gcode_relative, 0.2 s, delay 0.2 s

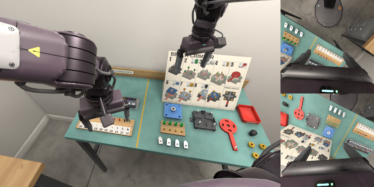R 481 -353 322, 0 0 -100, 0 100 0, 110. L 375 2 256, 0 0 -100, 0 100 0, 110. Base. Head -18 48. Camera 129 -26 646, 64 -21 -74, -31 -95 0

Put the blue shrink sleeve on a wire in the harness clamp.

M100 (base) 27.8 20.8 -6.5
